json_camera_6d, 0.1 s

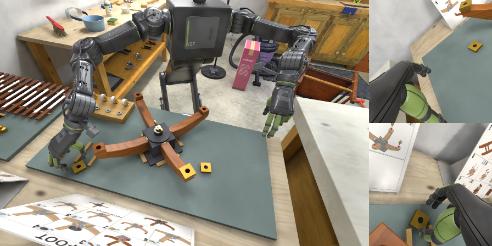R -393 136 614, -6 69 72, -73 46 -50, 48, tips 15 15 124, 24 79 125, 6 78 125, -10 40 66, -21 39 59. L 306 -1 646, -6 70 71, 26 -68 69, 96, tips 15 12 123, 24 -106 124, 6 -106 125, -10 -39 69, -21 -38 62. Base. Camera 1385, 7 -69 -72
{"right": {"position": [-0.393, 0.136, 0.614], "rotation": [0.681, 0.554, -0.479, -0.730, 0.462, -0.503], "gripper": 0.048, "thumb": [0.015, 0.015, 0.124], "index": [0.024, 0.079, 0.125], "middle": [0.006, 0.078, 0.125], "ring": [-0.010, 0.040, 0.066], "little": [-0.021, 0.039, 0.059]}, "left": {"position": [0.306, -0.001, 0.646], "rotation": [-0.965, -0.224, 0.136, 0.255, -0.681, 0.686], "gripper": 0.096, "thumb": [0.015, 0.012, 0.123], "index": [0.024, -0.106, 0.124], "middle": [0.006, -0.106, 0.125], "ring": [-0.010, -0.039, 0.069], "little": [-0.021, -0.038, 0.062]}, "base": [0.000, 0.000, 0.000]}

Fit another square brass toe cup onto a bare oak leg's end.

{"right": {"position": [-0.393, 0.142, 0.623], "rotation": [0.671, 0.567, -0.478, -0.738, 0.448, -0.505], "gripper": 0.048, "thumb": [0.015, 0.015, 0.124], "index": [0.024, 0.079, 0.125], "middle": [0.006, 0.079, 0.126], "ring": [-0.010, 0.040, 0.066], "little": [-0.022, 0.039, 0.060]}, "left": {"position": [0.291, 0.009, 0.647], "rotation": [-0.969, -0.212, 0.125, 0.239, -0.686, 0.687], "gripper": 0.078, "thumb": [0.015, -0.001, 0.124], "index": [0.024, -0.090, 0.125], "middle": [0.006, -0.092, 0.125], "ring": [-0.010, -0.040, 0.066], "little": [-0.021, -0.039, 0.060]}, "base": [0.000, 0.000, 0.000]}
